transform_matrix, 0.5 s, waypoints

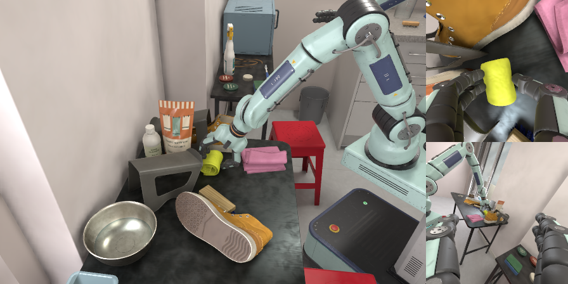R 538 -74 354, -7 100 -7, 94 9 33, 152, tips 0 -92 177, 15 90 178, -15 90 178. L 447 657 46, 47 15 -87, -75 -45 -49, 55, tips 0 42 177, 15 -35 178, -15 -35 178. Camera -258 1203 771, 64 -49 -59, -61 -79 0
right matrix: -0.333 0.940 -0.071 0.538 0.042 0.090 0.995 -0.074 0.942 0.328 -0.070 0.354; gripper: 0.152; thumb: 0.000 -0.092 0.177; index: 0.015 0.090 0.178; middle: -0.015 0.090 0.178
left matrix: 0.464 -0.749 0.473 0.447 -0.880 -0.450 0.152 0.657 0.099 -0.487 -0.868 0.046; gripper: 0.055; thumb: 0.000 0.042 0.177; index: 0.015 -0.035 0.178; middle: -0.015 -0.035 0.178

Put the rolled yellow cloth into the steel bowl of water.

left matrix: 0.465 -0.748 0.473 0.450 -0.880 -0.450 0.152 0.658 0.100 -0.487 -0.868 0.039; gripper: 0.004; thumb: 0.000 -0.001 0.162; index: 0.015 0.000 0.168; middle: -0.015 0.000 0.168
